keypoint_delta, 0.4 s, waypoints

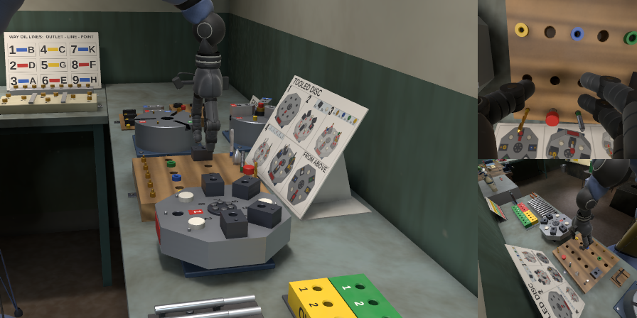R -67 394 1270, -1 100 -1, -25 1 97, 56, tips 0 -40 176, 15 38 178, -15 39 178. Camera 1356, 1 33 94, 100 -3 0

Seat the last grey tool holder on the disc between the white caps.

R480542659501502498499500506t500500500i500500500
